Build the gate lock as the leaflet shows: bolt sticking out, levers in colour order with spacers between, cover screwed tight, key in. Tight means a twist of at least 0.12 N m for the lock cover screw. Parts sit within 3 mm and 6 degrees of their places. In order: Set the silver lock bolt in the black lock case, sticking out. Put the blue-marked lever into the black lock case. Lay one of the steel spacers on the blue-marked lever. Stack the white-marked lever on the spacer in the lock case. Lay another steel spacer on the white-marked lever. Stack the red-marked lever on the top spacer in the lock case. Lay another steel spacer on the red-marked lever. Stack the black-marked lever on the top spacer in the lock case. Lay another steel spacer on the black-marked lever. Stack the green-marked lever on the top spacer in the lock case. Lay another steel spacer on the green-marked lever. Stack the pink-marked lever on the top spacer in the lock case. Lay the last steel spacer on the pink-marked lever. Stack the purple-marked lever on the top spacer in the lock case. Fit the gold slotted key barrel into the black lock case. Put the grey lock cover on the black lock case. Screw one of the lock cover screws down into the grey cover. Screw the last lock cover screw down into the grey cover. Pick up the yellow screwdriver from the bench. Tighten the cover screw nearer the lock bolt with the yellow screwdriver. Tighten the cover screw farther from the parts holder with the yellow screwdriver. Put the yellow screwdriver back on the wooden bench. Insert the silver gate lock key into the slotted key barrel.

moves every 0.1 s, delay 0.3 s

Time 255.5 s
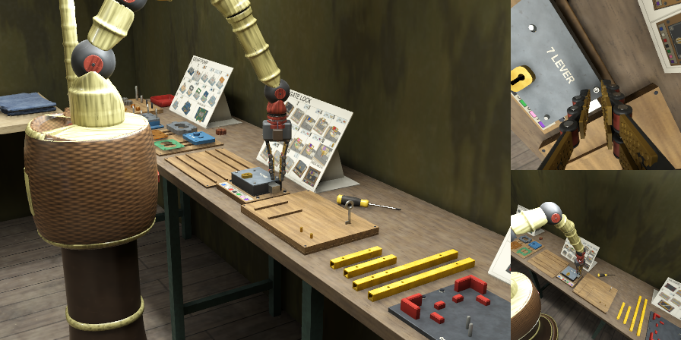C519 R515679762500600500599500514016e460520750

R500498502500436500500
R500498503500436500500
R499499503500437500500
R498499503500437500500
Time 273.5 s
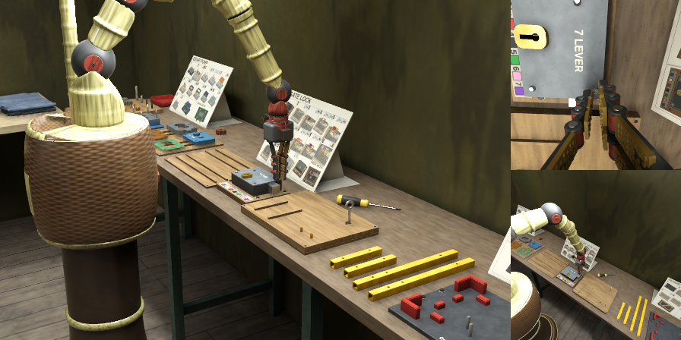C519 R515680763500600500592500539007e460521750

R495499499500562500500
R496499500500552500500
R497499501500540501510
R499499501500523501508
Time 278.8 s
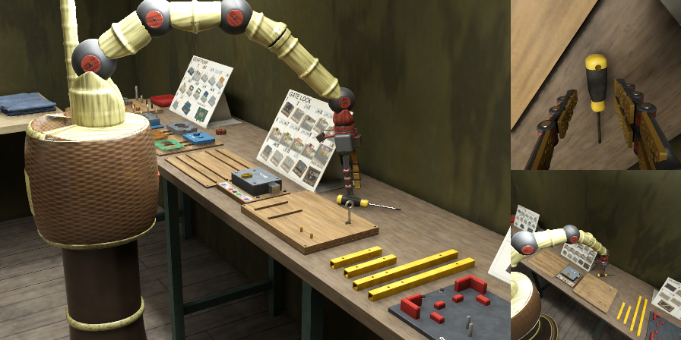C519 R573684741514599495533500594052e481548738

R498514500
R499507500
R498502500
hold
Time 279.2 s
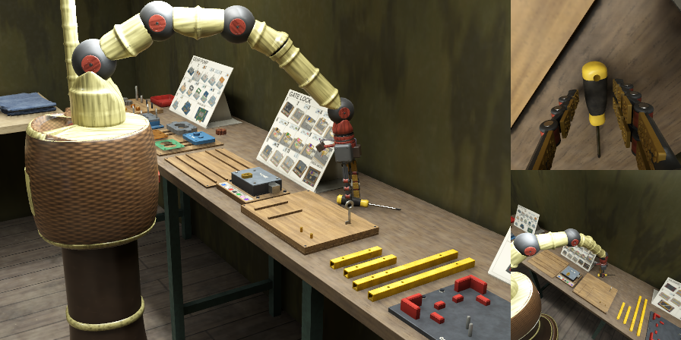C519 R573691741514599495533500594048e482553739

R498498500500500500462
hold
R499499500
hold
hold
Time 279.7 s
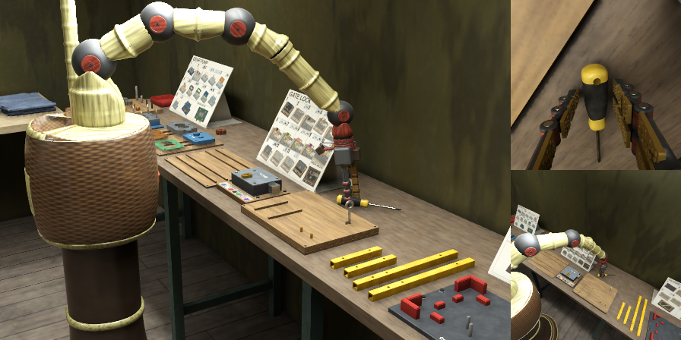C519 R573693741515599495533500594048e483555739

hold
hold
hold
hold
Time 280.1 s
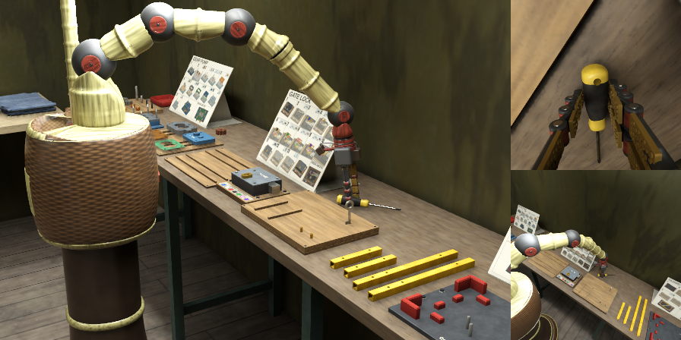C519 R573693741514599495533500594033e483555739

hold
hold
hold
R499488500
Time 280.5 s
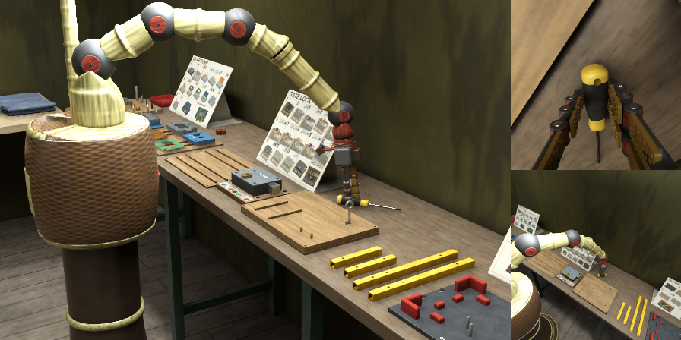C519 R573693741514599495533500594032e483555739

R499476500
R499459500
R497451500
R495448499
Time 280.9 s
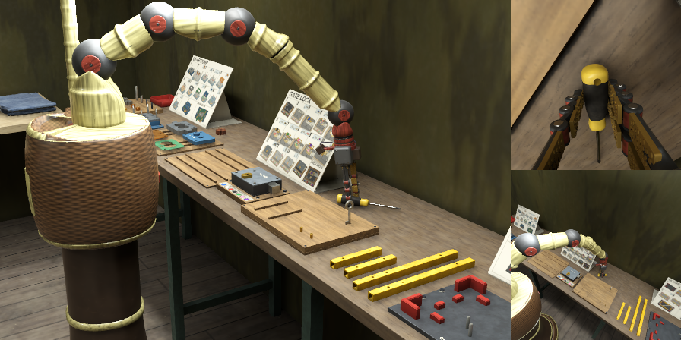C519 R573689741515599495533500594032e482552739

R491454496
R479465488
R466476480
R453487475500501501500
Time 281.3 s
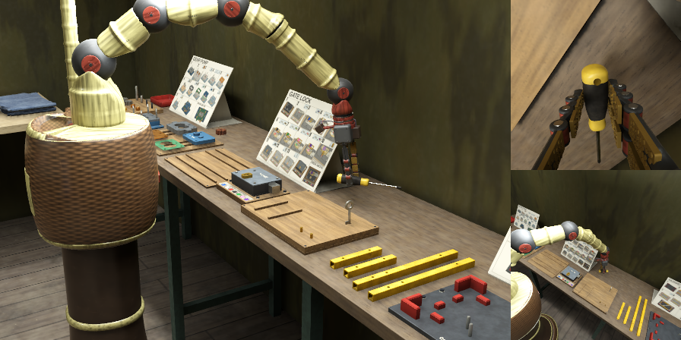C519 R571670741515599495533500594032e477537738

R447490477501502503500
R445487489503505508500
R450479505505509514500
R460473522507512518500
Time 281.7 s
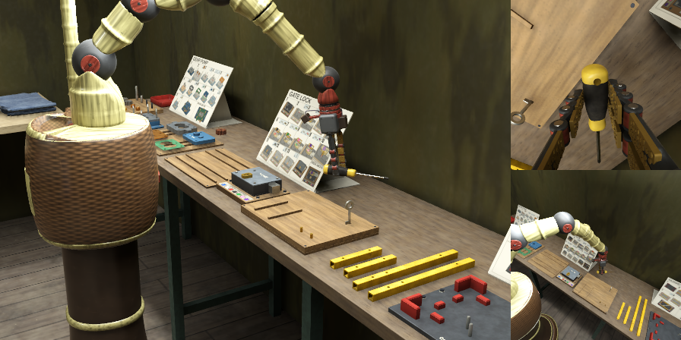C519 R555664732514599495534500594032e468523733

R470471532510514520500
R479470536512515521500
R485469535513515521500
R488471532514515520500
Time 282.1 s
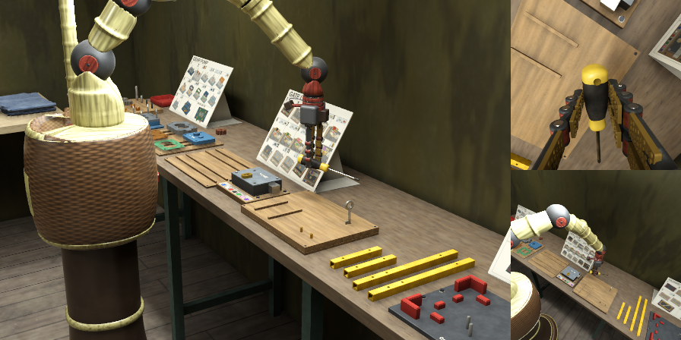C519 R539656736496600502546500589032e464516732

R490472530516515518500
R490475527517515517500
R491476523517515517500
R491480519518516516500
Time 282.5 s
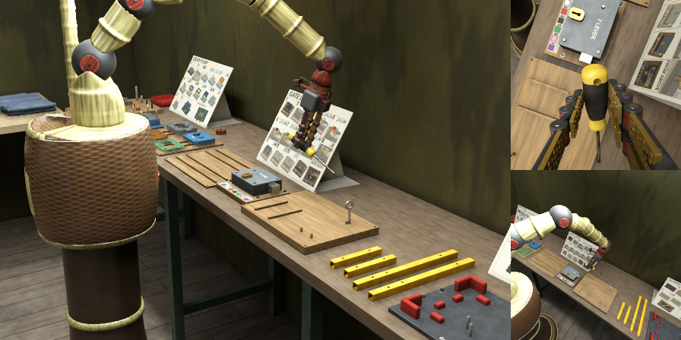C519 R533644750470592526565500576032e467518732

R491482516519516515500
R489485513520516514500
R487487510520515513500
R485490507520515511500
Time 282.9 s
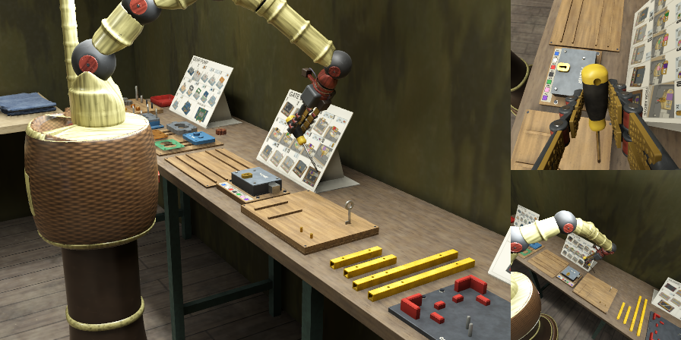C519 R530637758461577550579500562032e470522728

R484492504521515510500
R482495502522516509500
R480498500521515508500
R481502499518512506500
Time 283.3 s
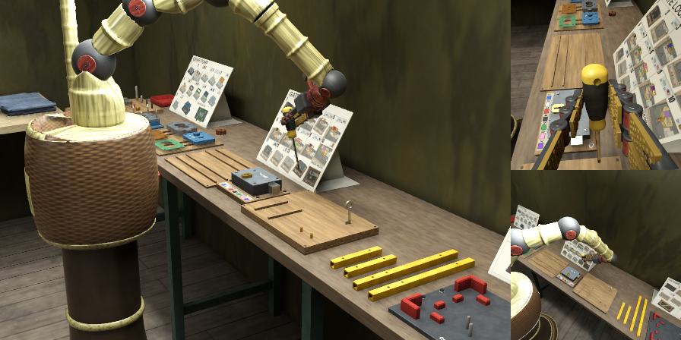C519 R525633761463553576590500544032e471525720

R484506500513509504500
R488512501509506503500
R493515501
R496516500502501500500
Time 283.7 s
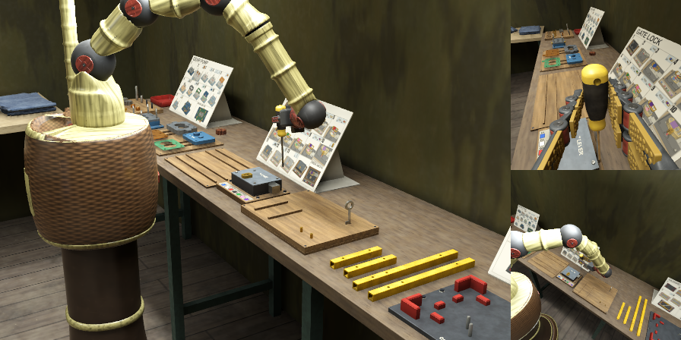C519 R518633761475527593597500526032e471530711

R498513500
R498508501
hold
hold
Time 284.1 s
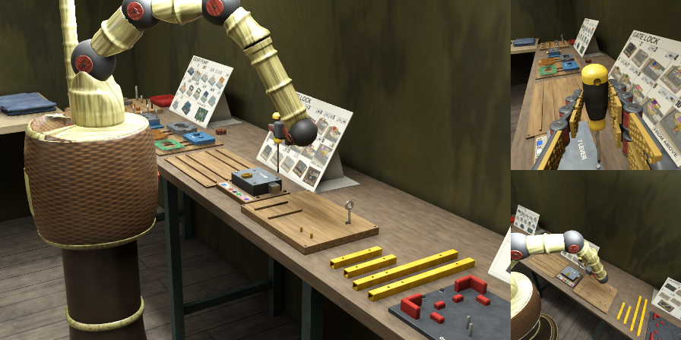C519 R515640761479521596598500521032e473538708

hold
hold
hold
hold
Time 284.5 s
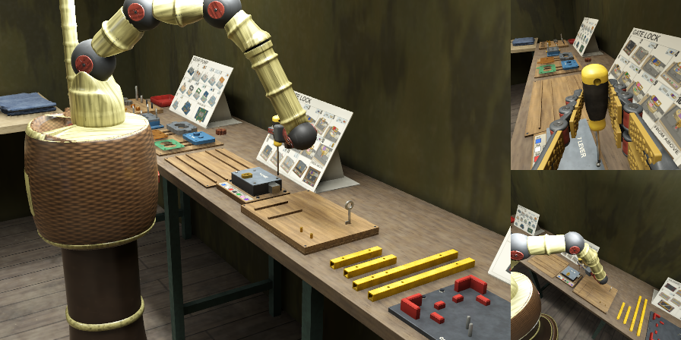C519 R515641761479521596598500521032e473538708

R498498501
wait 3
R498501502
R497504502
R497503502
hold
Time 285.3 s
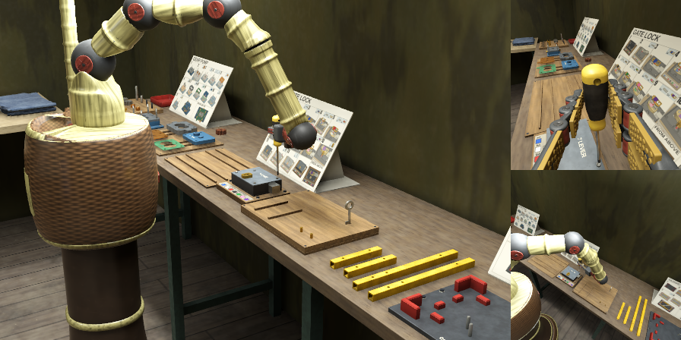C519 R515641761479521596598500521032e473538708

hold
R498498501
hold
R498499501
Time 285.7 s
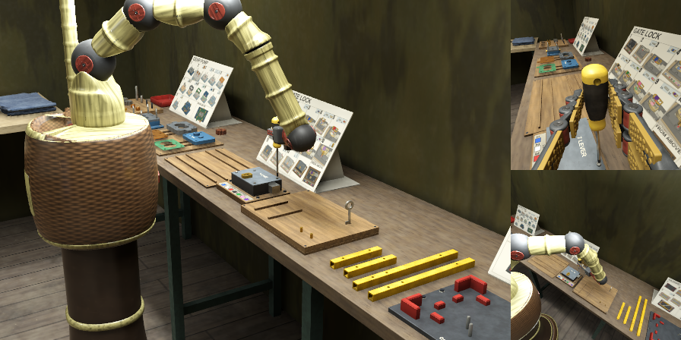C519 R515642761479521596598500521032e473539708

R499500501
R499501501500501500500
R498501501500503500500
R497501500500508500500
R497500500500514500500
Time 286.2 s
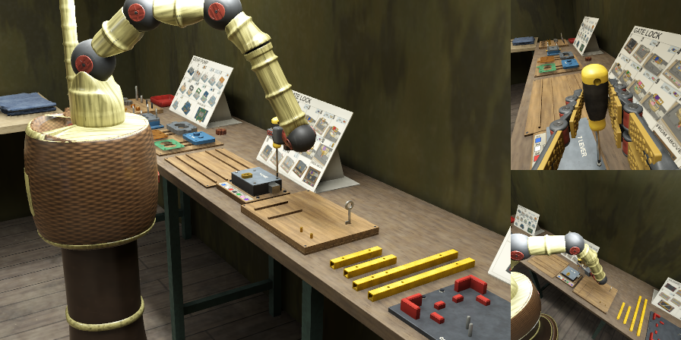C519 R515643762479521596598500521032e474540708

R497501500500518500500
R498501501500520500500
R499501501500519500500
R499500501500519500500
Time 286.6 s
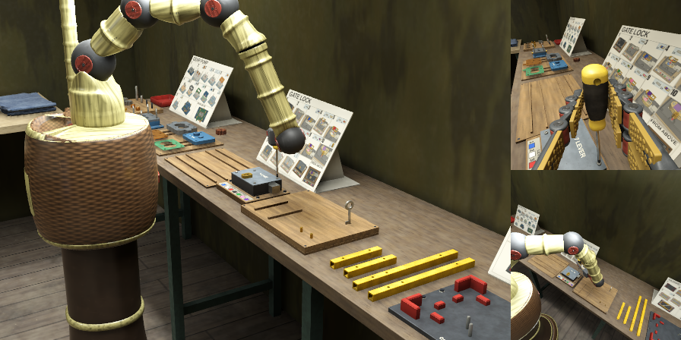C519 R514644761497520598600499504032e470536706

R499500501500519500500
R499500501500519500500
R498500501500520500500
R498500501500520500500
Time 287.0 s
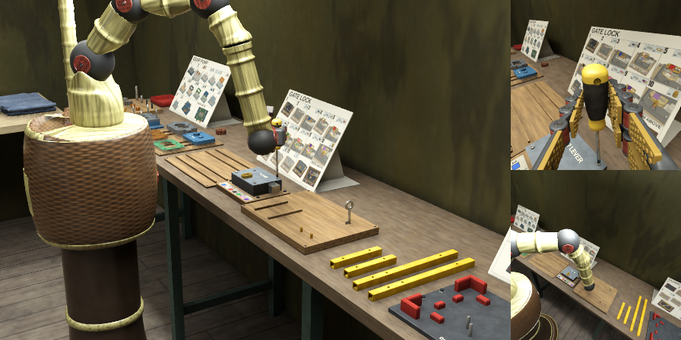C519 R513644762520520596598500480032e466532705

R499500501500520500500
R499500502500519501500
R499500502500520500500
R499500502500520500500
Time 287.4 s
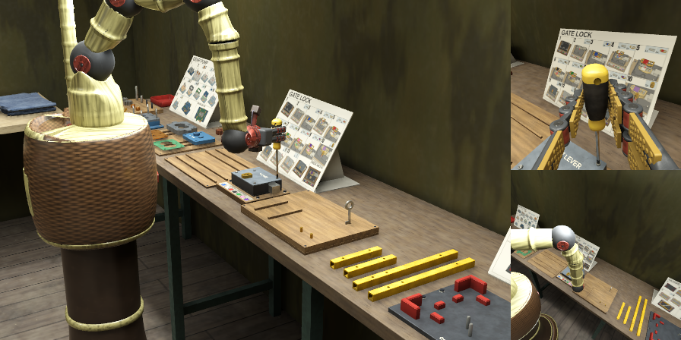C519 R513644762548520585587500451032e461527708

R499500501500516500500
hold
R500500500500503500500
hold
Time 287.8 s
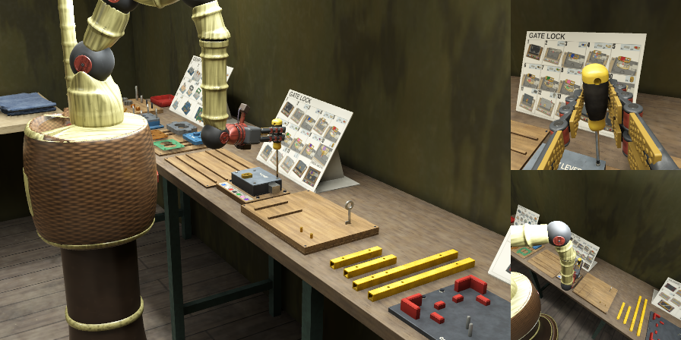C519 R512644762568520570572500430032e459526715

hold
R499491500
R499482501499500500500
R496477502500496499500
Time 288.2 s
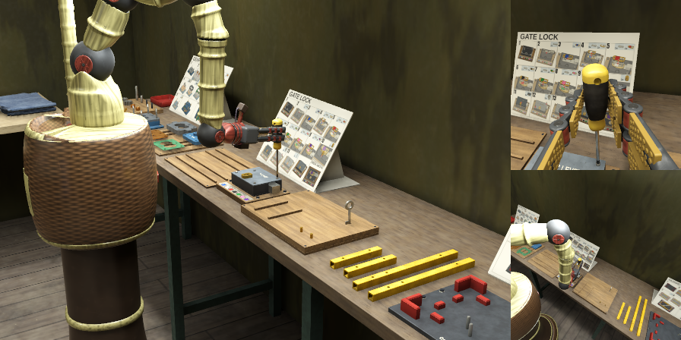C519 R512644762569520569571501429032e458526715

R489480503500490499500
R483491506501482499500
R482496508500476500500
R480500509500472500500
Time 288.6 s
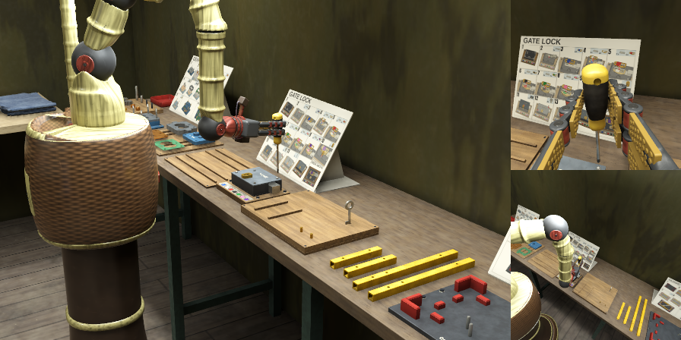C519 R510638763566521572574500433032e455520715

R479500510500471500500
R477500511500471500500
R476499511500472500500
R476498512500472500500
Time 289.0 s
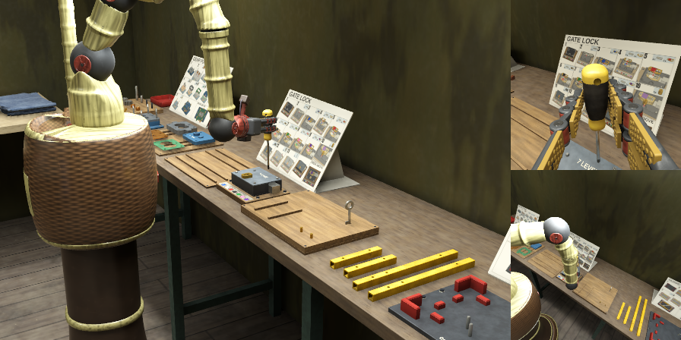C519 R503638766536520591593500463032e457521709

R477499512500471500500
R477499512499471500500
R478500512499472500500
R477499512500472500500
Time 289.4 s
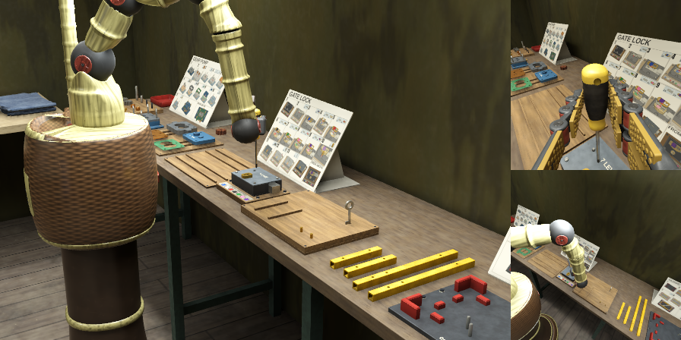C519 R494637771499520598600500501032e462524711

R477499512500472500500
R480500511500476500500
R484502509500482500500
R489506505501489500500
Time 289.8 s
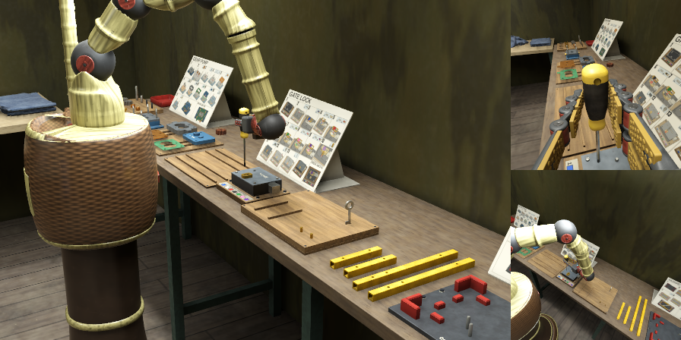C519 R486638775462521590592500539032e468528719

R495509502500494500500
R497507501500498500500
hold
hold
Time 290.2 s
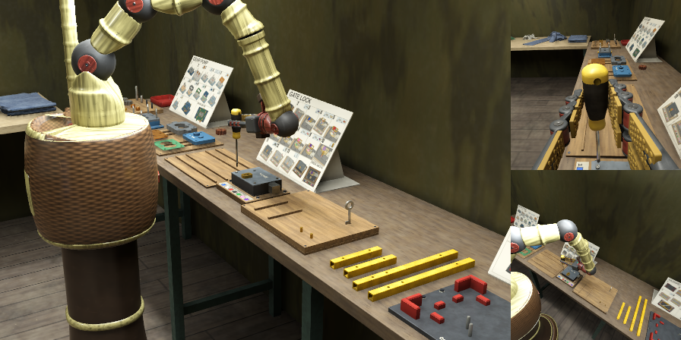C519 R482640778447521582584500555032e470531724

hold
R499501500
R499503499
hold
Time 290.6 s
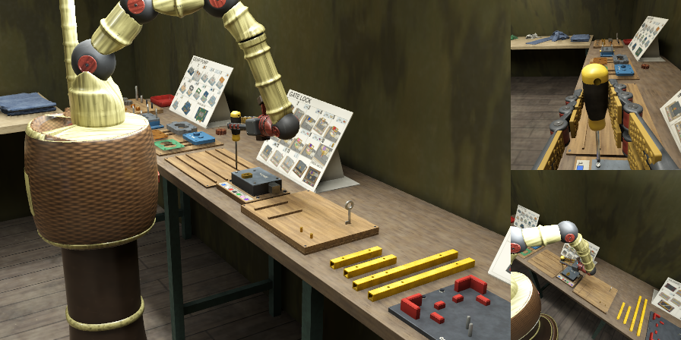C519 R482641778446521581583500555032e471533724

R498500500
hold
hold
R499498500
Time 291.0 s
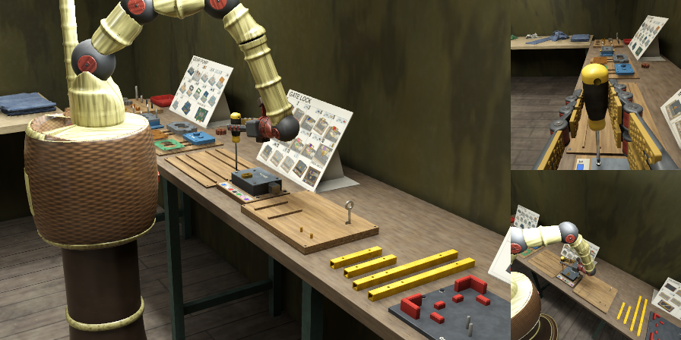C519 R482643777446521582583500555032e472534724

hold
hold
hold
R499498499
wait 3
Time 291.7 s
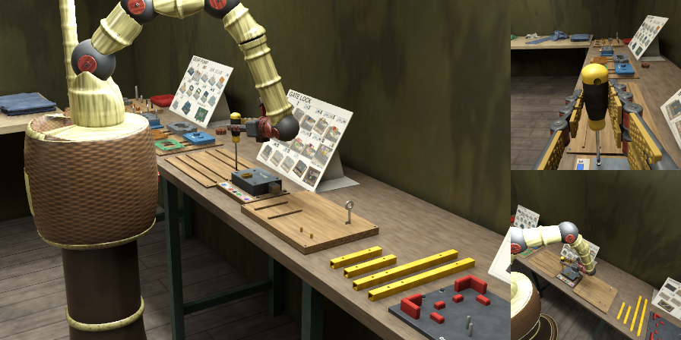C519 R482643777446521582583500555032e472534724

R499499501
R499500502
R499500502
R499500501500502500500
R499501500500505500500
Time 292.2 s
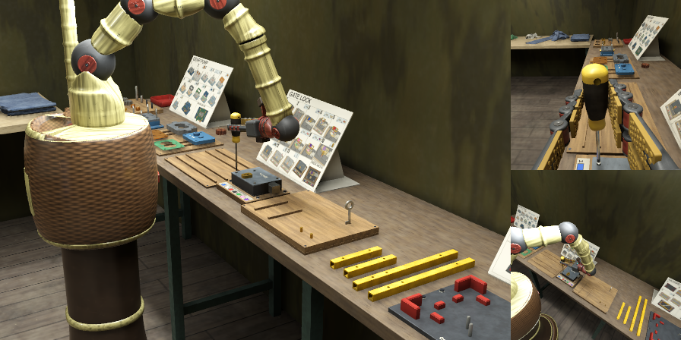C519 R482643777446521581583500555032e472534724

R498501499500511500500
R497501499500516500500
R497501499500519500500
R498500499500520499500
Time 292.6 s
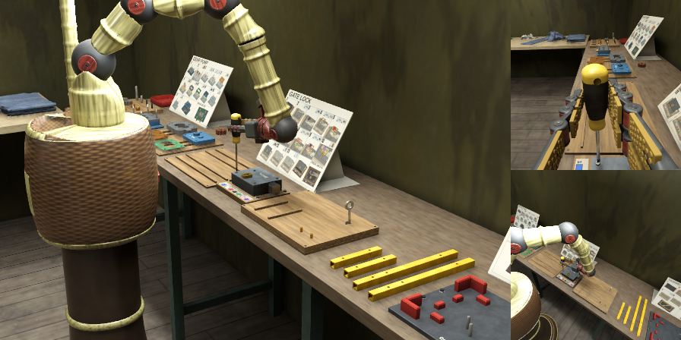C519 R482643778450520584586500552032e472534724

R499500500500520500500
R499500500500520500500
R499501500500519499500
R499501500500519499500
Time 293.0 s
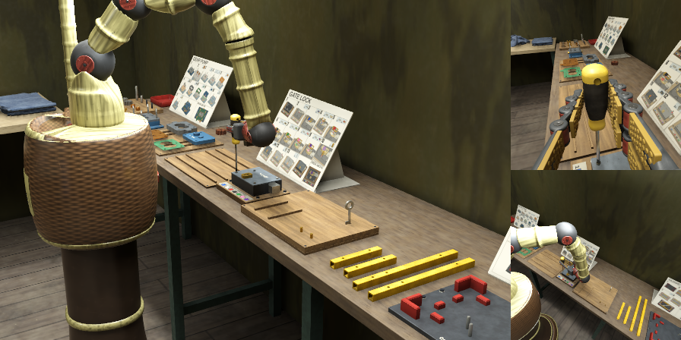C519 R481644777477520595597500523032e466529716

R499501500500520499500
R499500501499520499500
R499500501499520500500
R499500501499520500500
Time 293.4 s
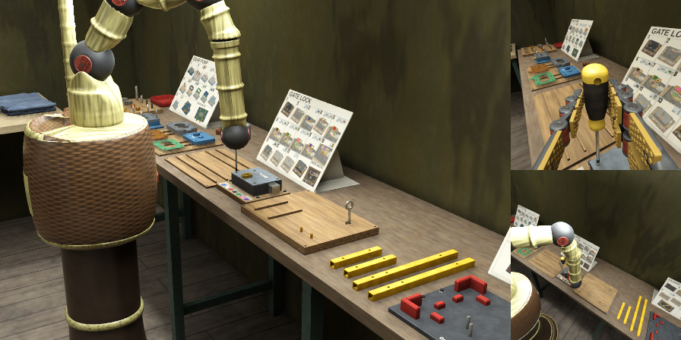C519 R480644777504520598600501496032e461527713

R499500500500520499500
R499500500500519499500
R500500500500513500500
hold
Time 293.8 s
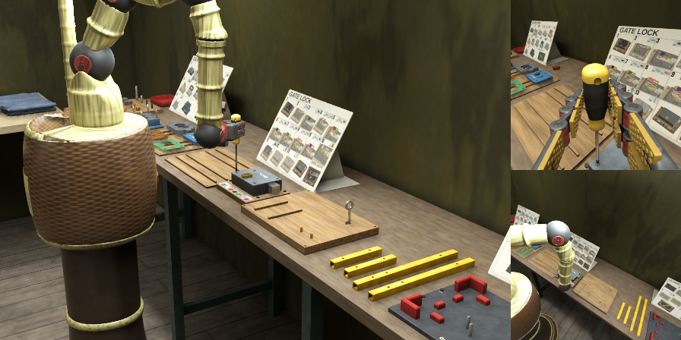C519 R479644777530520593595501469032e457526713

hold
hold
hold
R499490500
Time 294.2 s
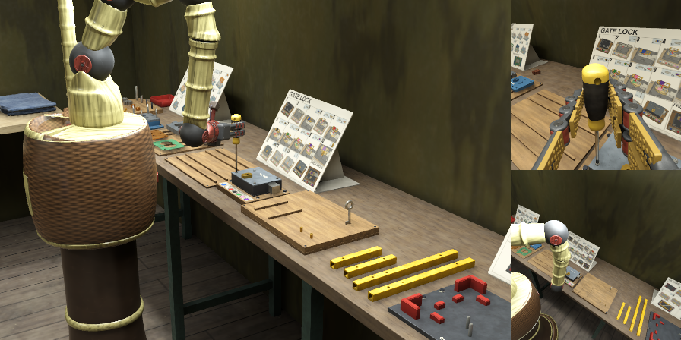C519 R479644777540520589591502459032e456526714

R500479500
R505468500498498499500
R509468499496495501500
R522478498492489502500
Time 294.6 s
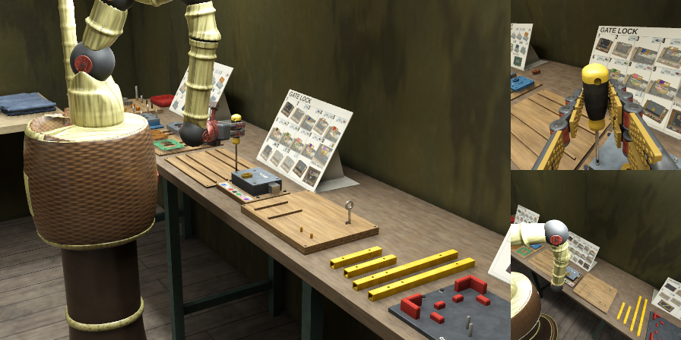C519 R480642777541521589591501458032e455523715

R536488497488484504500
R544496497484481505500
R545499496482480504500
R541500496481479502500
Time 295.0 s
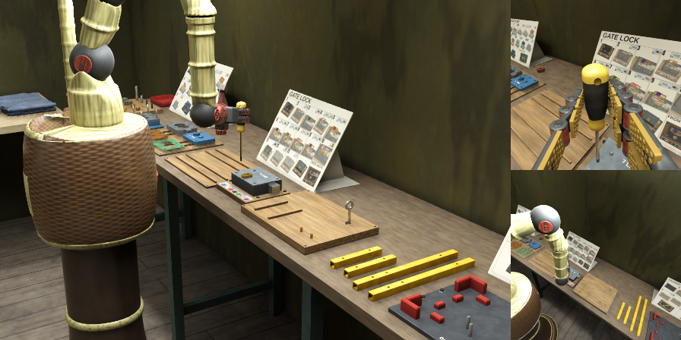C519 R488632776528531591596500471032e449508717

R536501495480479500500
R531503494480480499500
R528505493480480498500
R525508491481479496500
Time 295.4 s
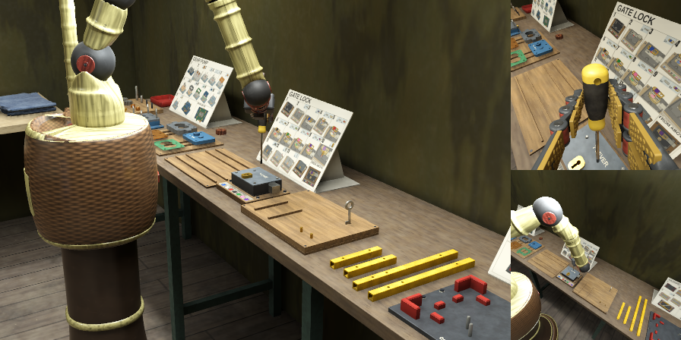C519 R504633775502552586600501497032e452505721

R523510489481479495500
R520512485482480493500
R518512482482480492500
R515514478482479491500
